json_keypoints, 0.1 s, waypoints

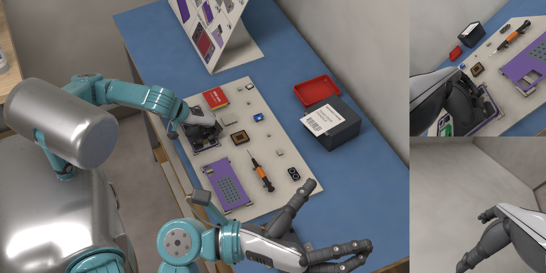R 439 -427 600, 98 15 15, 15 -99 -4, 96, tips 15 -12 123, 21 106 124, 4 106 125. L 456 225 19, -2 -6 -100, -100 0 2, 5, tips 17 -32 106, 18 -60 108, 7 -43 69. Base. Camera 171 -765 1305, 17 61 -78, 92 -38 -9
{"right": {"points": [321.9, -444.1, 582.3, 430.4, -369.3, 602.6, 448.2, -483.8, 597.6], "thumb": [15.0, -12.0, 123.1], "index": [21.2, 105.6, 124.3], "middle": [4.0, 106.3, 125.3]}, "left": {"points": [457.9, 232.0, 138.8, 443.3, 225.3, 19.3, 467.8, 225.1, 18.8], "thumb": [17.3, -32.4, 106.0], "index": [18.0, -60.4, 108.0], "middle": [6.6, -43.4, 68.9]}, "base": [0.0, 0.0, 0.000]}

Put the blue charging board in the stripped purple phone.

{"left": {"points": [457.7, 231.8, 148.7, 443.7, 225.4, 29.1, 467.5, 225.3, 28.7], "thumb": [17.3, -33.2, 106.0], "index": [17.6, -60.4, 108.1], "middle": [6.6, -43.5, 70.5]}, "base": [0.0, 0.7, 0.000]}
